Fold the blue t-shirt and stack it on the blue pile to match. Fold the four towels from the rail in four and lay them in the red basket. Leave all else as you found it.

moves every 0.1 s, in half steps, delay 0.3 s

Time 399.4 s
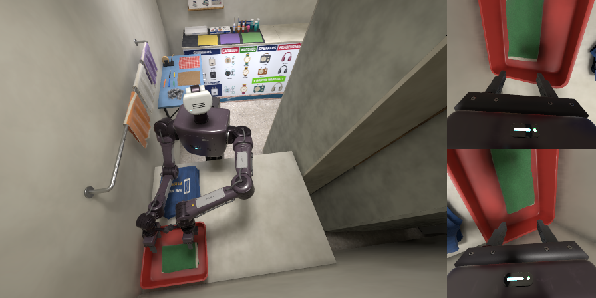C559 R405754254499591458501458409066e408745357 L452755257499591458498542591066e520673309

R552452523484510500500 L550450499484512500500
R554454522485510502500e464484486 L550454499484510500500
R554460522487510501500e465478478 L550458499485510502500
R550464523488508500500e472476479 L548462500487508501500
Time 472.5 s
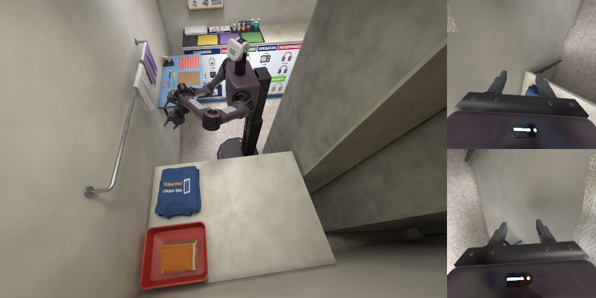C559 R389730487434574488427433487062e461742550 L396730441434574488573567512062e483657388

hold
hold
hold
hold
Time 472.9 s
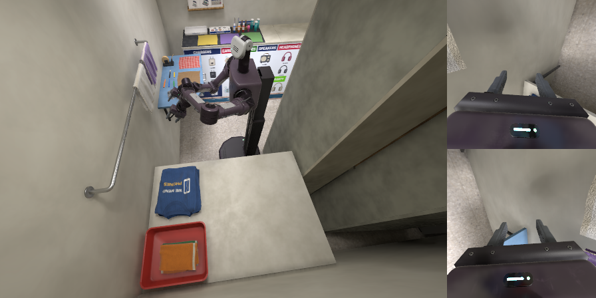C559 R393730501433574493426433492062e471742561 L397730455433574493574567508062e479657398

hold
hold
hold
hold
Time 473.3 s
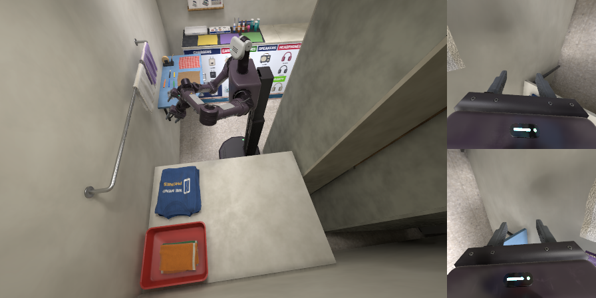C559 R392730500434574493426433492062e471742562 L397730454434574493574567508062e479657398

hold
hold
R504496502 L503496501
R504488502e500492496 L504488502e497492502
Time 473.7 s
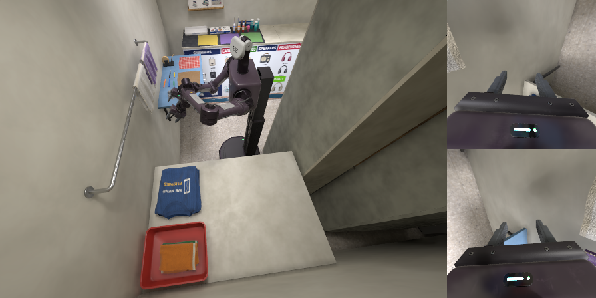C559 R392730500434574493426433492062e471742562 L397730454434574493574567508062e479657398

R503478501e500480496 L504476502e497480502
R503466501e502468495 L503466501e497470502
R503456501e499460494 L503458501e497462502
R503448501e496456493 L503448501e499458503
R501450502e496458493 L501448502e499460503
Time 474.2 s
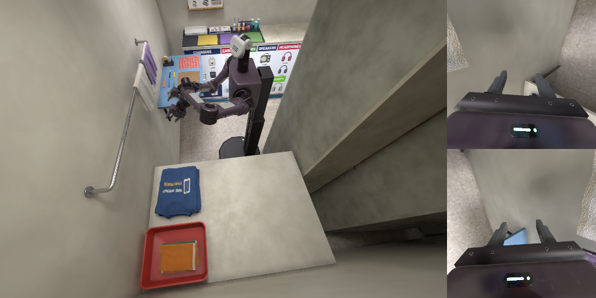C559 R392728500434574493426433492062e471740562 L397727454433574493574567508062e479654398

R502458503e502462495 L501458502e497464502
R504460502e502462495 L502460503e497462502
R503460501e500462496 L504460502e497462502
R503460501e500460496 L503458501e497462502
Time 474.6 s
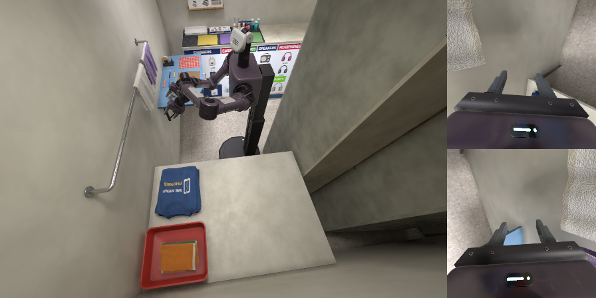C559 R392717500433574493426433492062e470731561 L397717454434574493574567508062e480645398

R503458501e500460496 L503458501e497462502
R502458503e500460496 L503458501e497462502
R502458503e502462495 L504460502e497462502
R503460501e502462495 L502460503e497464502
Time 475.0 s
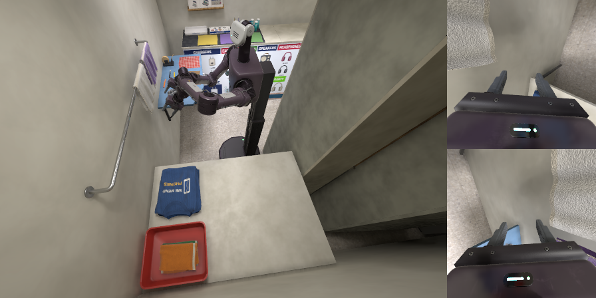C559 R392709500434574493426433492062e470722561 L397709454434574493574567508062e480636398

R503462501e502462495 L501460502e497464502
R503462501e501462497 L503462501e497464502
R504460502e500462496 L503460501e497462502
R504458502e500462496 L504460502e497464502
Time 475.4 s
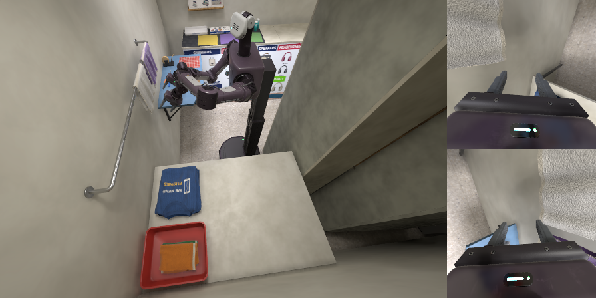C559 R392699500434574493426433492062e470713561 L397699454434574493574567508062e480627398

R501464502e502464496 L504462502e497464502
R501474502e508466498 L503472501e495468503
R504486502 L501486502e495482503
hold
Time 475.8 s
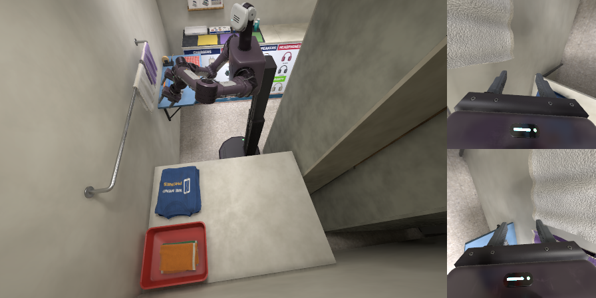C559 R392691500434574493426433492062e470704561 L397691454433574493574567508062e480619398

hold
hold
hold
R503492501 L504492502
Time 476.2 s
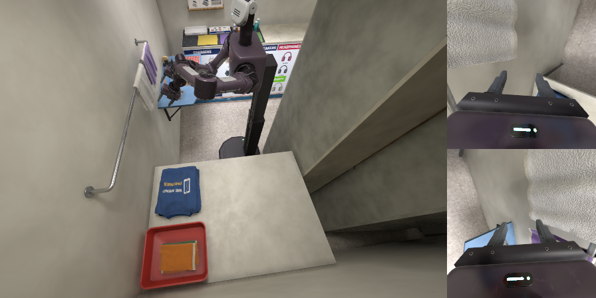C559 R392688500434574493426433492062e471700562 L397688454434574493574567508062e479614398

R501464506498500505500 L502464508498500505500
R499434514499500510500 L501434513499500510500
R497414520498500513500 L499414519498500513500
R495408519499500514500 L496406521499500514500e507466517
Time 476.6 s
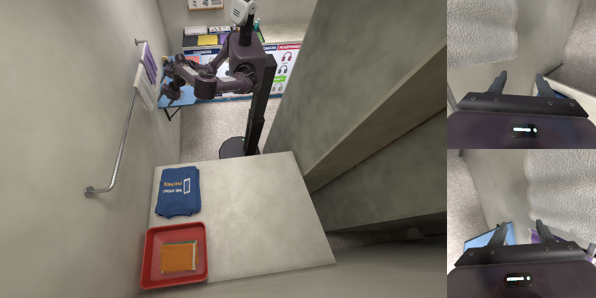C559 R392687500434574493426433492062e471700562 L397687454434574493574567508062e479614398

R492408518498500517500 L493408520498500517500e508464518
R488412519498500517500 L489412518498498517500
R486422515499500519500 L486420515496498518500
R481432511497498520500 L482432513497500520500
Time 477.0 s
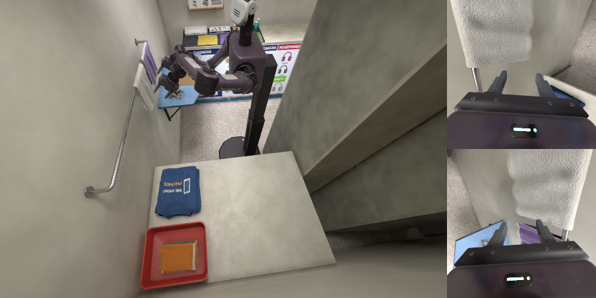C559 R391670503427568492433427493062e465694562 L396670457427568492567573507062e482608400

R479446507496498521500 L482448508498500522500
R478462506497500520500 L480464505497500520500
R473480501499500514500 L474480503499500514500
R465496499499500510500 L468494500500500509500e488504511
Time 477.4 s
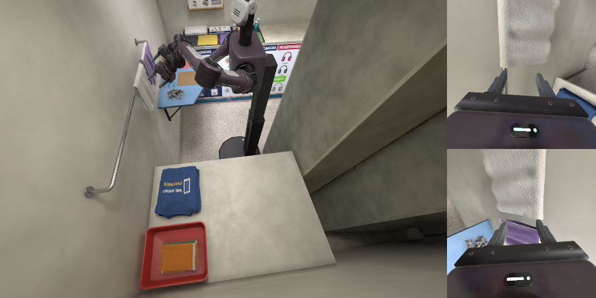C559 R387653506418557491444418493062e461689562 L392653461418557491556582506062e483602403

R454508496 L456508495
R447516496 L446516494498500501500
R448522493 L448522493
R455522493 L456520495
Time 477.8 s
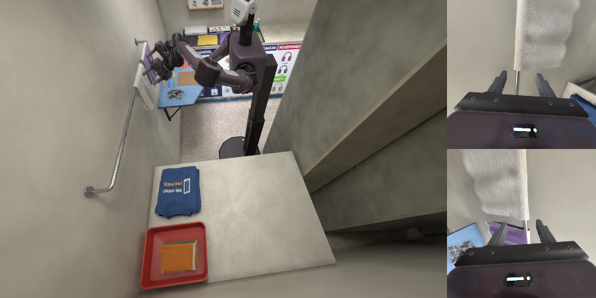C559 R380648507413547490453412495062e461689562 L386648461413547490547588506062e482602404

R478512498 L477510497501500502500
L498502501
hold
R505496502
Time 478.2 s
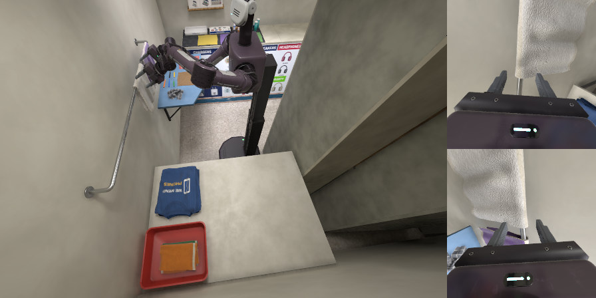C559 R368653505412547490453412495062e461690556 L374652460412547490547588505062e478606406

hold
hold
hold
R501498502 L501500502
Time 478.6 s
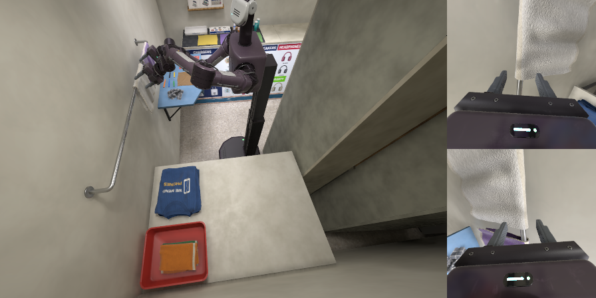C559 R368653505412547490454412495062e461690556 L373653460412547490546588505062e477606406

R502496503
L504498502
R503498501
hold
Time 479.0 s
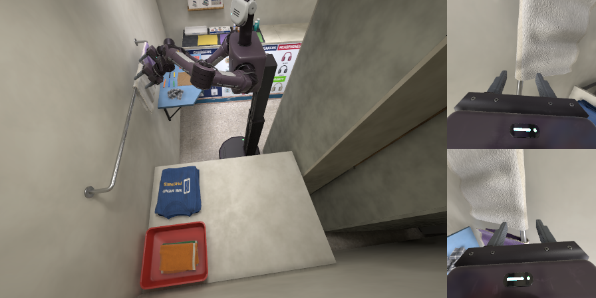C559 R367653505412547490453412495062e461690556 L373653459412547490546588506062e477606406

hold
R498500501500500500496 L496502500500500500504
R494502501 L491504500
R491504500 L488506500
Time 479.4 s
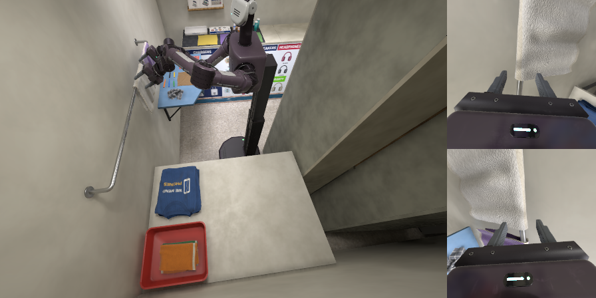C559 R367653505412547490454412495062e461690556 L373653460412547490546588505062e477606406

R491504500 L488506500
R493504499500500500496 L490504499e493500511
R493504499 L490504499
R493502499500500500496 L490504499
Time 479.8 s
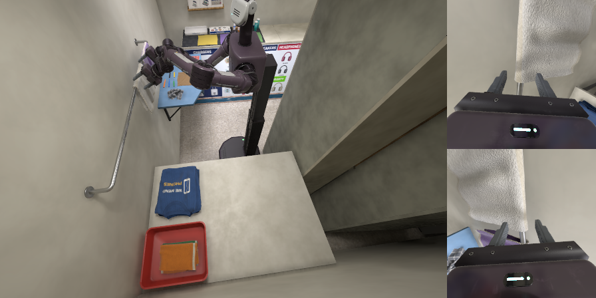C559 R365654505412547490453412495058e461690555 L370655459412547490546588506066e476607407

R493502499 L491506500500500500496
R490504499500500500496 L489504501
R488506500 L488506500
R488506500498500501496 L491506500
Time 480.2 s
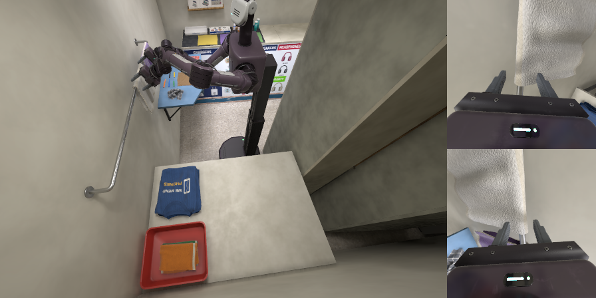C559 R363655505412547490453412495050e461690554 L367656459412547490546588505066e475607408

R489506501 L493504499500500500496
R491506500501500502496 L493504499
R491504500 L496504500500500500496
R491504500500500500496e499496482 L496502500
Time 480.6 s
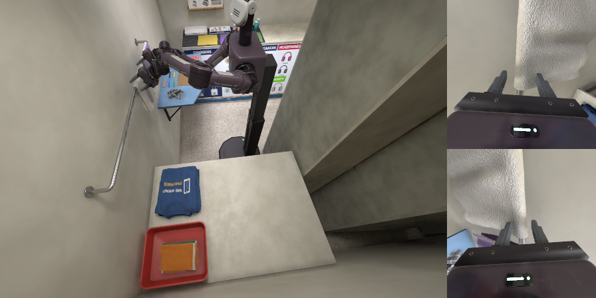C559 R359657504412547489453412495042e461690552 L364657459412547490546588506058e474609409

R493504499 L494502501500500500496
R495504498500500500496 L496502500
R496502500 L497502499500500500496
R497500502500500500497 L498500501
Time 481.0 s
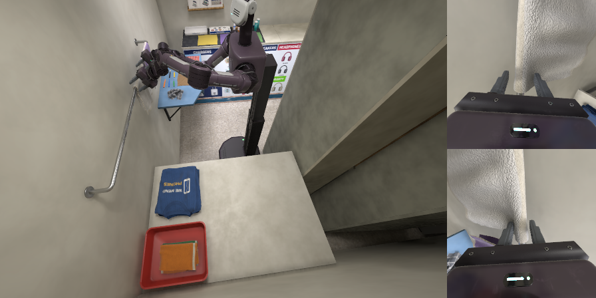C559 R357658504412547490453412495034e461690551 L362658458412547490547588506050e473609410

L501500502500500500496
R499498503 L501500502
R501498502498500501496 L501498502500500500496
R501498502 L503498501
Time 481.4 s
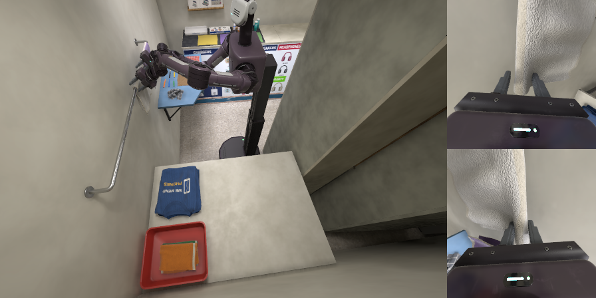C559 R355659504413547490453412494027e461689550 L361659458412547490547588506042e472610411

R500498500501500502496 L503498501498500501496
hold
L501498502500500500496
hold
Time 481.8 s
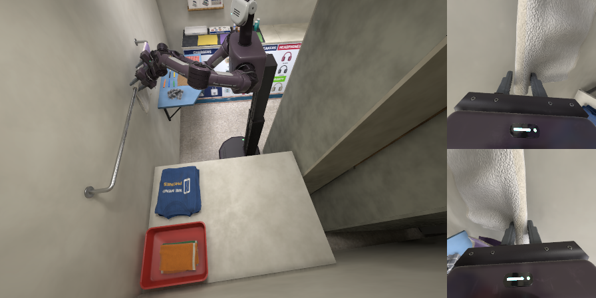C559 R355659504412547489453412495024e461690549 L361659458412547490547588506034e472610411

R501496502500500500496 L503500501500500500496
hold
L503498501501500502496
hold
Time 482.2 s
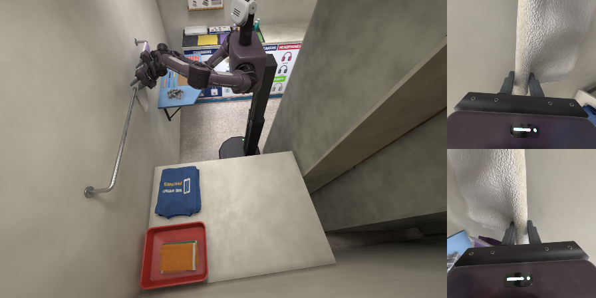C559 R355659504412547490453412494023e461689550 L360659458412547490547588505026e472610411

L503498501500500500496
hold
L503498501500500500496
hold
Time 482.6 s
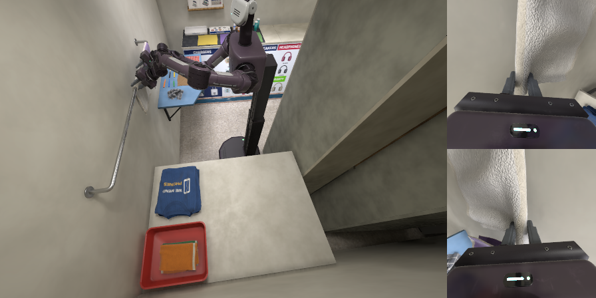C559 R355659504413547490453412494023e461689550 L360659458412547490546588505023e472610411

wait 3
L504496500
hold
hold
R503494501 L507494501
R505494502 L512492500
R508492502 L513492502
R513490502 L514490501
R515488503499500503505 L517488502
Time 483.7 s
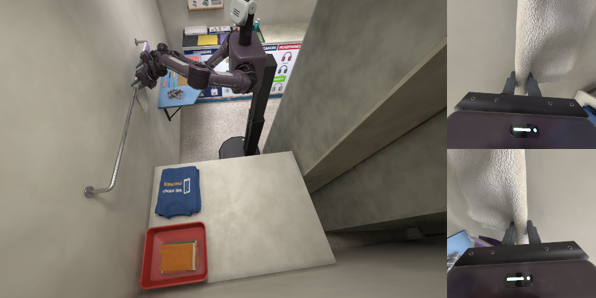C559 R355659504413547490453412494023e461689550 L361659458412547490547588505023e472610410

R517488502 L520488503
R518486504 L520488503
R518486504 L521488504
R517486502 L519488505
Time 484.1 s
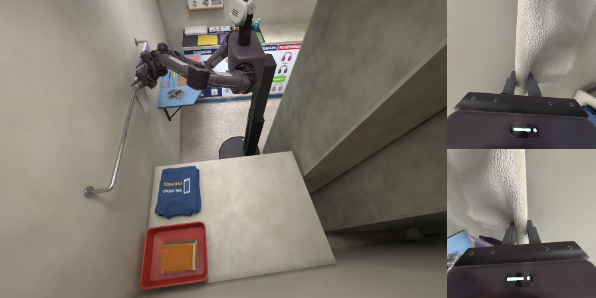C559 R356659504412547490453412494023e461690551 L361659458412547490547588505023e473609410

R515488503 L516488505
R515488503 L515490503
R515488503 L518490504
R517488502 L518490504
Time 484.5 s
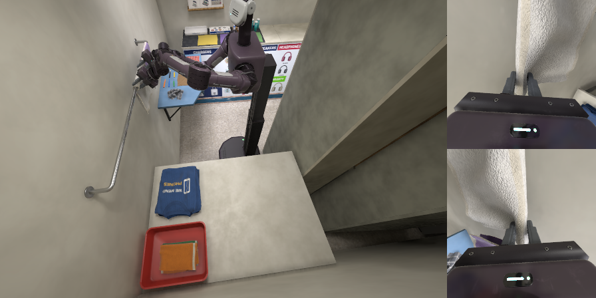C559 R358658504412547490453412494023e461690551 L363658458412547490547588505023e474609409

R517488502 L516490505
R514488501 L516490505
R508492502498502501505 L511494503
R499500503500502500505 L502500499500500500496
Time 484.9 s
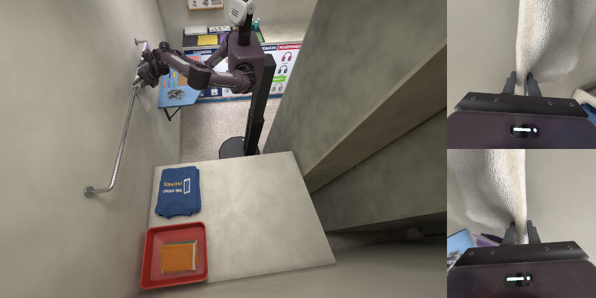C559 R359657504412547490453412494023e461690552 L365657458412547490547588506023e474608408

R498504501 L498504501
hold
L504498502500500500496
R501498502500500500505 L505496502500500500496
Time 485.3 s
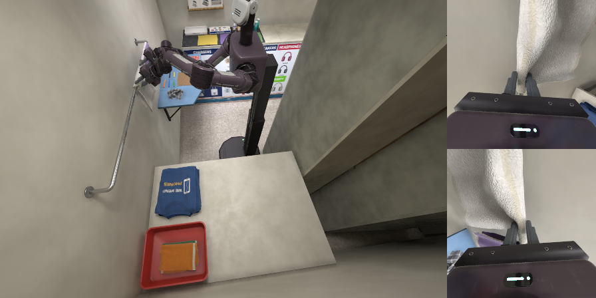C559 R362655505412546490454411495018e461690553 L368655459412546490546589505019e475608408

L503498501500500500496
R501502502500500500505
L500500500500500500497
R500502500500500500505
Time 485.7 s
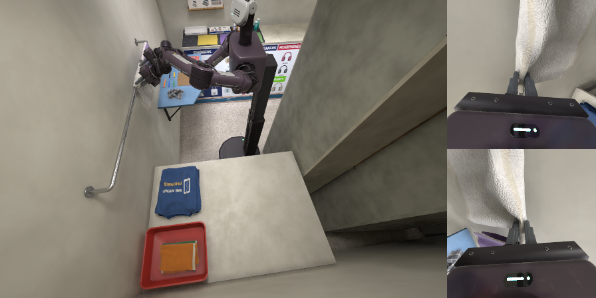C559 R361655504412547490454411495012e461690553 L367656459412547490546588506012e475608408

hold
hold
L500502500499500498497
hold
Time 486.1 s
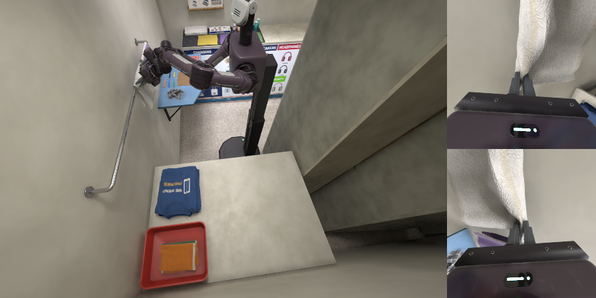C559 R362655504412546490454411495008e461690553 L367655459412546490546589506006e475608408

L500500500500500500500
hold
hold
L500502500500500500505
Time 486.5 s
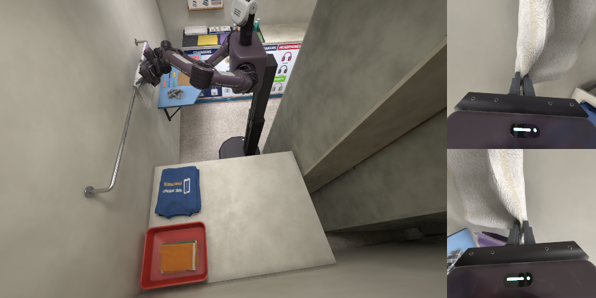C559 R362655504412546490454411495008e461690553 L367655459412547490547588505005e475608408

hold
hold
hold
L500500500500500500505
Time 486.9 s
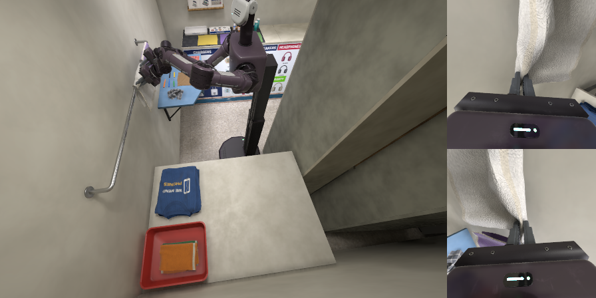C559 R362655504412546490454411495008e461690553 L367655459412547490546588506005e475608408

hold
hold
hold
hold
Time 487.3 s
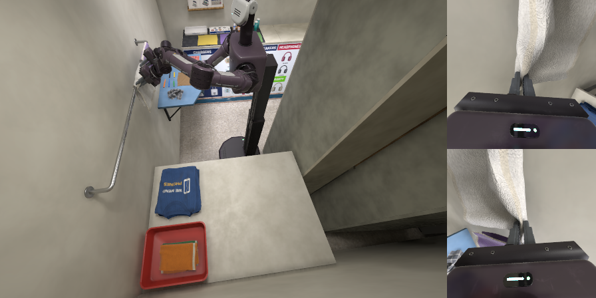C559 R362655504412546490454411495008e461690553 L368656459412547490546588506006e475608408

R505498502499500498490 L505498502500500500490
R511496503 L510494501e501492506
R513494502 L513490502
R515490503 L516486505
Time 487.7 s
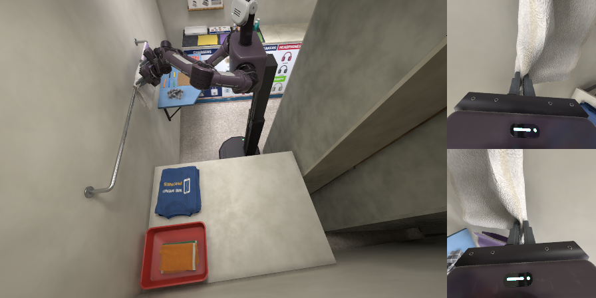C559 R362655504412546490454411495008e461690553 L368655459412547490546588506006e475608408

R518486504 L519486505
R521484504 L521486504
R525486504 L525486504
R530486504 L530486504
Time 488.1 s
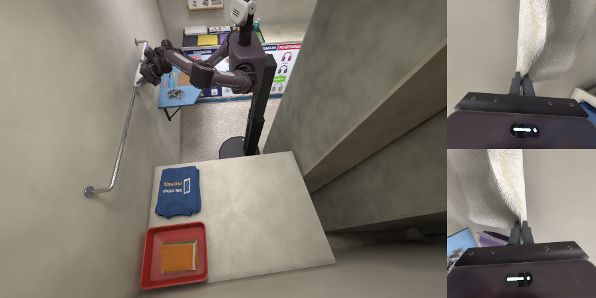C559 R363655505412547490453412495005e461690554 L369654459412547490547588506005e476607407

R535486505 L535486505
R538486506 L540486505
R542490506 L542488506
R545492507 L545490507
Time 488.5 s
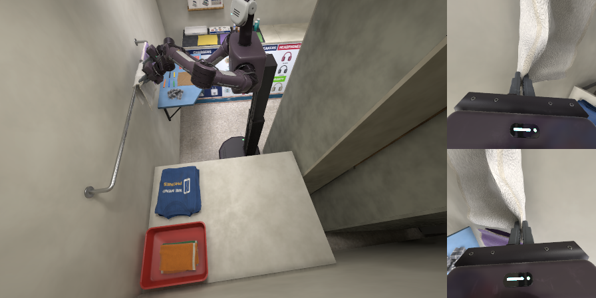C559 R368652505412547490453412495005e461689556 L374652460412547490546588506005e478605406

R545494507 L548494507e509488500
R545496507 L548496507
R552500507 L552500507499498498500
R557504507501500497500 L559506508
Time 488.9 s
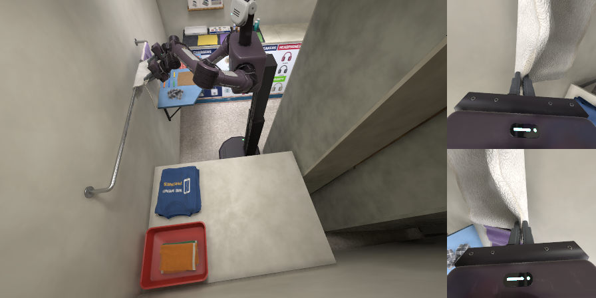C559 R377650506412547490453412495005e461690561 L383649461412547490546588506005e481604404

R559510508 L565510509499500498500e512486500
R562514508501500497500 L565514509500500496500e514482504
R558518509501500497500e507500533 L557520507e507490505
R550522506500500496500e509500527 L545524507501500497500e499498503
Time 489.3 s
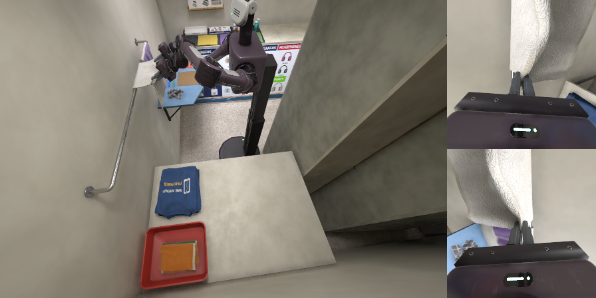C559 R388650507413547490453412495005e462690567 L394650462412547490547588506005e484601403

R534526504500500496500 L528530505500502496500e494504501
R522532502502500495500 L515536503501502493500
R514542501502502492500 L509546500501502493500
R513548499501502493500 L506554499501502493500
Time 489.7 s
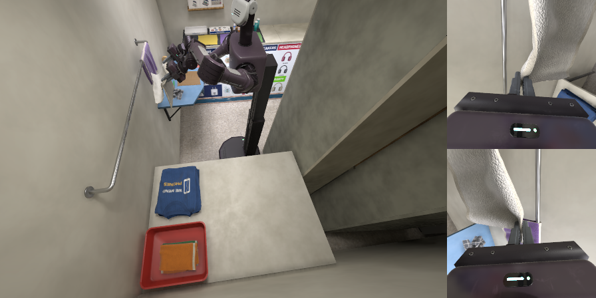C559 R400654509414549490451413495005e464689575 L407654463413549490549587506005e486598403

R513556499501502493500 L507560501501502493500
R512558500501504493500 L507560501500504491500
R509556500501504493500 L507556501500504491500e489524493
R506554499500502491500 L504552500502504492500e492522493
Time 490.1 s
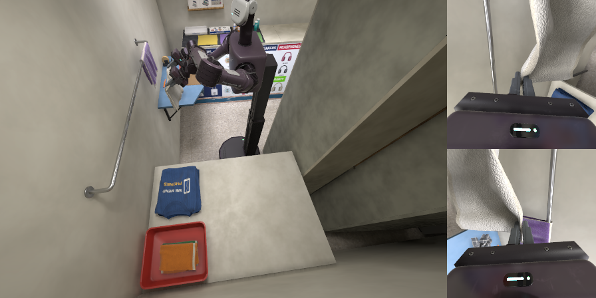C559 R403663509416553491447415495005e467691580 L408664463416554491553584505005e483601403

R503552498501504493500 L499550498502506495500
R499546498502506495500 L492544498500506496500
R496542498502508495500 L486540496500508496500
R494542497499508494500 L482538496502508495500
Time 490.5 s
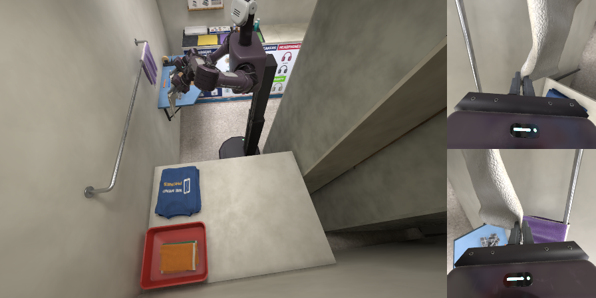C559 R405676509419558493442419496005e471694583 L409678463419559494559581504005e481606402

R492538498500506496500 L482534496502506495500
R494536497500506496500 L480532497500506496500
R492530498500506496500 L481528499500506496500e495514496
R492526498500504496500 L483522498501506497500e498510497
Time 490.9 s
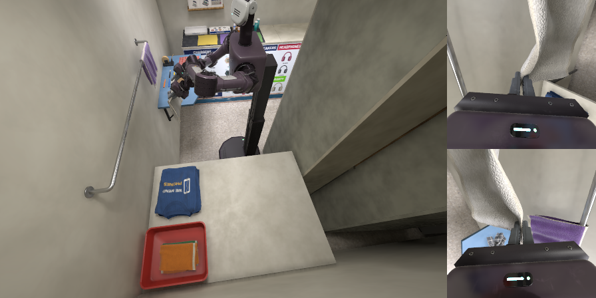C559 R403686509421562498438421499005e471693585 L405687463421562498562579501005e480613398

R497516499 L490514499
R503504501500502500500
hold
hold
